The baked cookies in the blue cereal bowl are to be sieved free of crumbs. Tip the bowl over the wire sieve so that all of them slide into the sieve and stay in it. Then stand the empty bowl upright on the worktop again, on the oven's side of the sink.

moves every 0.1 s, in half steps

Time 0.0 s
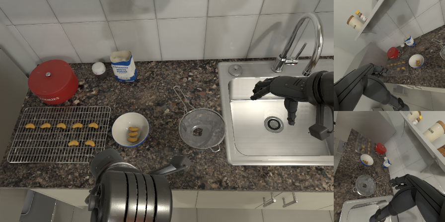C561 R553624322500600500431500573080t513490603i518589604m503590605r489590602e603554240 L471615283500600500569500427080t513510603i518411604m503411605r489410602e499559188

Rt500501500i500499500m500499500r500499500
R493506501t500512501i500488501m500488500r500488500
R481516506502498501500t500511501i500486501
R460532510501496503500t500514501i500487501m500488500r500489500
R439550517502496505500i500495500m500493500r500493500
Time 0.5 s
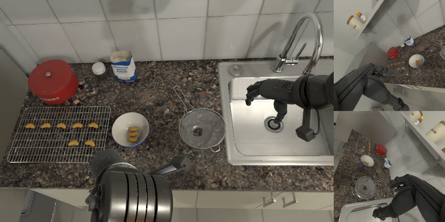C561 R547629324498600501430498571060t513503605i518574606m503577605r490577602e602555243 L471615283500600500569500427080t513510603i518411604m503411605r489410602e499559188

R425564521503496506500t500513500i500494500m500496500r500494500
R419570520505496507500t500504500i500497500m500495500
R418572517506498510500i500499500m500499500r500496500
R419572515506500510500t501518497i500489499m500492499 L501498498
R419572515508500511500t500500499i500501500m500499500
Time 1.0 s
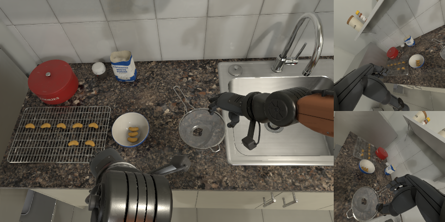C561 R525648329491599505429490570038t513517604i518566605m503570605r490571602e591562259 L471615283500600500569500427080t513510603i518411604m503411605r489410602e499559188

R417572514508502511500t501512498i500493499m500494499
R418572513509504512500t500490501i500504500m500501500
R417572510511504513500
R420572509511504513500
R421572507513506514500
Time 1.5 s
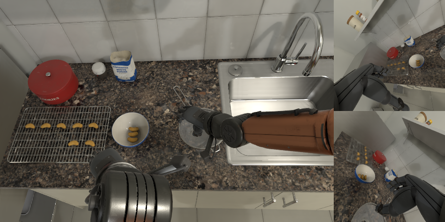C561 R503668333480597514433476571047t513510605i518569605m503570605r490570602e576576273 L471615283500600500569500427080t513510603i518411604m503411605r489410602e499559188

R420572505515508515500
R421570503517508514500
R421570503517508514500
R423570499519510515500
R428568495522512514500
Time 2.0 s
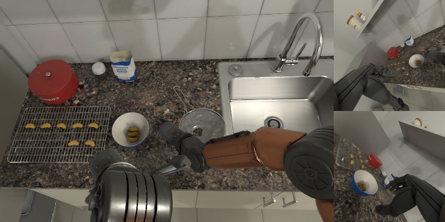C561 R481687334469590531444456570048t513509605i518569605m503570605r490570602e557596281 L471615283500600500569500427080t513510603i518411604m503411605r489410602e499559188

R431564492525512513500
R441554491525510513500
R456544490521510511500
R472530489514508508500
R482518490510504503500
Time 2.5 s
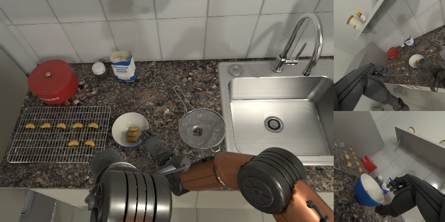C561 R469699332465580549455440566048t513509605i518569605m503570605r490570602e542616279 L471615283500600500569499427080t513510603i518411604m503411605r489410602e499559188

R491508495506502501500
hold
hold
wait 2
R493506505t500506500i500495500m500495500r500495500
R484516512
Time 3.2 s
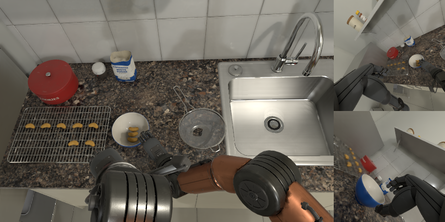C561 R467700332465579551455438565046t513510605i518568605m503569605r490570602e540619278 L471615283500600500569500427080t513510603i518411604m503411605r489410602e499559188

R479528518i500495500r500495500
R477536522t500504500i500495500m500495500r500495500
R478542520t500504500i500495500r500495500
R481544519t500504500i500495500m500496500r500495500
R483544518t499505500i500495500m500496500r500495500
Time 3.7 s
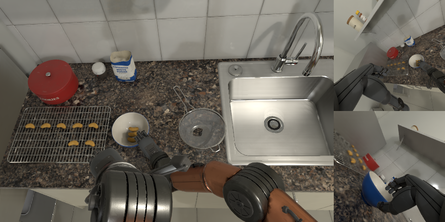C561 R461710338466579551455439565031t513517605i518560605m503562605r490561602e536633276 L471615283500600500569499427080t513510603i518411604m503411605r489410602e499559188

R487540516t499505500i500495500m500496500r500495500
R491532513t500505500i500495500m500496501r500494500
R492526511t500506500i500495500m500496501r500494500
R496516507t500505500i500495500m500495500r500494500
R498508504t500506500i500495500m500494500r500494500
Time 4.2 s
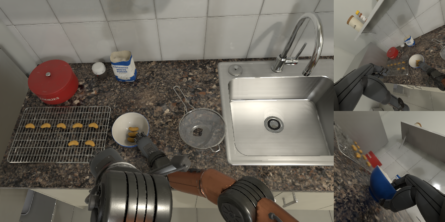C561 R459719341466579551455439565018t513524605i518554605m503556606r490554602e535646273 L471615283500600500569499427080t513510603i518411604m503411605r489410602e499559188

R499502502t500506500i500494500m500494500r500494500
Rt500506500i500494500m500494500r500494500
Rt500506500i500494500m500494500r500499499
Rt500501499i500494499m500494499r500500499
Rm500494499
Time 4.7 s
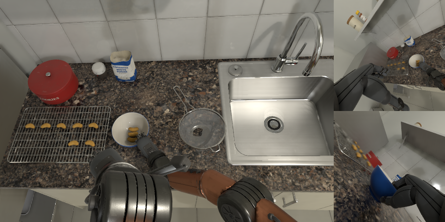C561 R459719341465579551455438565002t513530605i518544606m503546606r489550603e535647273 L471615283500600500569499427080t513510603i518411604m503411605r489410602e499559188

R500500500t501511496i500495498m500498498r500498499
Rt503528488i499487494m500495497r500496499
Rt506540476i498480488m501491494r501494498
Rt505534482i497483491m501492496
Rt504530484i496485492m500493496
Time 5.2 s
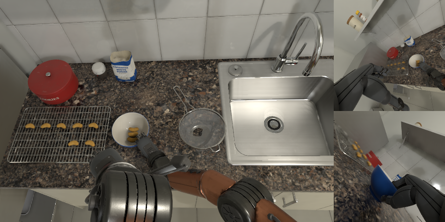C561 R459720341466579551455439565000t513533604i519543605m505544604r490549602e535647272 L471615283500600500569499427080t513510603i518411604m503411605r489410602e499559188

Rt504531483i497483491
Rt505535479i498480489m500491495
Rt506537475i498477486m501490494r500494497
Rt506537476i498478487
R500496500t505530483i498482490m499493496r500496498
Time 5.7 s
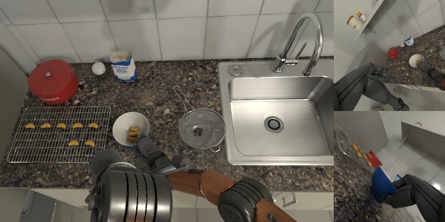C561 R459719341465579551455439565000t513534604i518543605m505544604r489548602e535647272 L471615283500600500569499427080t513510603i518411604m503411605r489410602e499559188

Rt505532481i498481489m499492496
R503496499t506536477i498478487m500491495r501495498
Rt505530483i498482490m501493496r501496499
Rt504529484i498483491
hold
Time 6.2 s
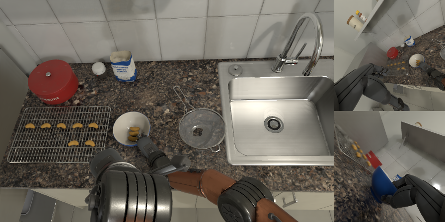C561 R459719341466579551455439565000t513533604i518544605m505544604r490548602e535646273 L471615283500600500569499427080t513510603i518411604m503411605r489410602e499559188

R500492500m499493497
R500484500
R503464499
R510442499t505531482i497482490m500493496r500495498
R521422495502506501500t506535479i497480489m501492495r500494498
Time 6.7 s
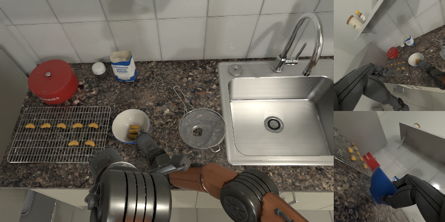C561 R460711341466579551455439565000t513533604i518543605m503544604r490548602e536638275 L471615283500600500569499427080t513510603i518411604m503411605r489410602e499559188

R536414492502514501500t506538475i497478487m501491494r500494497
R548418492502522501500t507539473i497477486r501494497
R559434489502528501500r501494497
R571450486502532501500i498476486r501495498
R580460487502532501500e524446506
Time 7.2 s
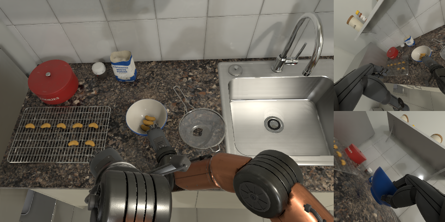C561 R476693339478579557472438574000t513534604i517544605m505543604r490546601e539615277 L471615283500600500569499427080t513510603i518411604m503411605r489410602e499559188

R590470490502530501500
R601478491501526498500
R600486493501520498500
R592490493502512501500
R573496496502506501500
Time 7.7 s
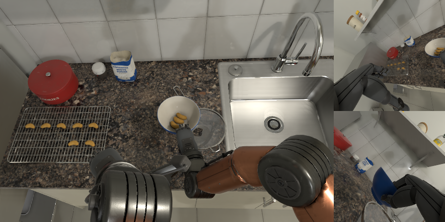C561 R501689337488579560485439577000t514534604i517544605m505543604r490545601e548604280 L471615283500600500569499427080t513510603i518411604m503411605r489410602e499559188

R551496498
R526498498
R510498499t505538474i498475485m499492496r500497499
hold
hold
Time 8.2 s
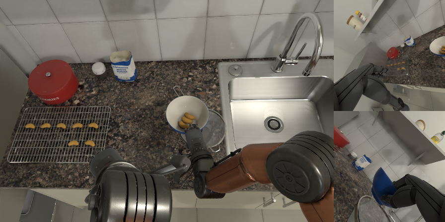C561 R505689337488579560485439578000t513534604i518544605m502543604r490545601e552602281 L471615283500600500569499427080t513510603i518411604m503411605r489410602e499559188

hold
hold
R501498498503502499500
hold
hold
hold
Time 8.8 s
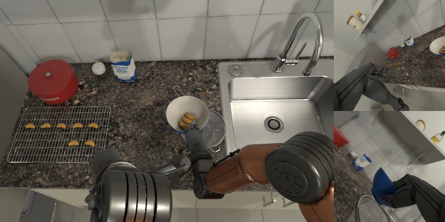C561 R505690337489579561486438577000t513534604i518544605m501543604r489545601e551603281 L471615283500600500569499427080t513510603i518411604m503411605r489410602e499559188

R508496498501500494500
R520494497502502483500
R533492498501504469500
R543490496501506455500
R548488496501508448500
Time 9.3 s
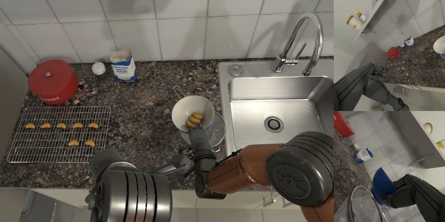C561 R512689336508579561475443578000t513534604i518544605m501543604r489546602e550599279 L471615283500600500569499427080t513510603i518411604m503411605r489410602e499559188

R549488494500508445500
R546490495498508444500
R540492497499506443500t504538474i498475484r501495498e484496487
R530496498497504442500
R524500497497504442500
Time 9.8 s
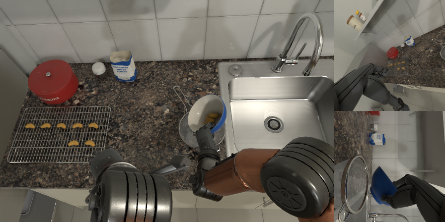C561 R525687336550565557454464581000t512533604i517543605m501543604r489547602e546596275 L471615283500600500569499427080t513510603i518411604m503411605r489410602e499560188

R515500497496504444500
R510500499496502444500i498476486m503491495r501492496
R503500499497500446500
R498498499498500449500
R496496498498500453500
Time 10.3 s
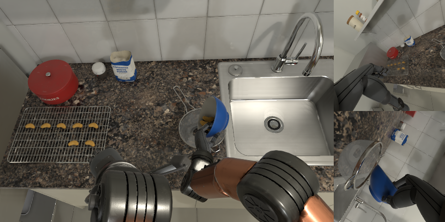C561 R528687335577535554445493583000t511533604i518542605m504544605r489549603e537602271 L471615283500600500569499427080t513510603i518411604m503411605r489410602e499560188

R496494498496500457500
R498494499497500460500
R497492501499500461500
R496492500498500462500
R496492498498500462500t507538475r501490495
